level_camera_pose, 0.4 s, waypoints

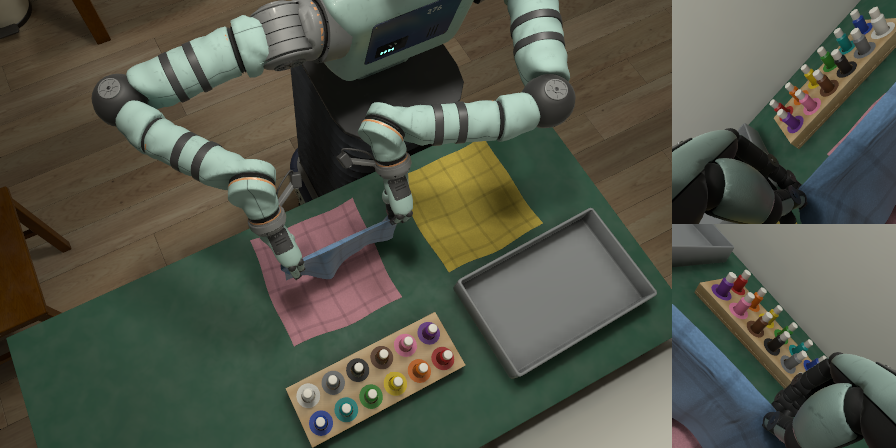R -69 1000 312, 1 100 1, 46 1 -89, 0, tips 17 39 101, 18 49 105, 7 48 105. L 126 1000 408, -1 100 1, -46 -1 89, 0, tips 17 -38 103, 18 -46 107, 4 -29 98. Base. Camera 1152, 1 93 36, 100 -1 0
R483750328501600501546501411000t500500500i500500500m500500500 L532750352499600501454499589000t500500500i500500500m500500500 B500500500

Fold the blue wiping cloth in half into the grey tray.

R483750328500600501546501411000t501528481i498475487m498488494 L531750352500600500454499589000t502466477i496529483
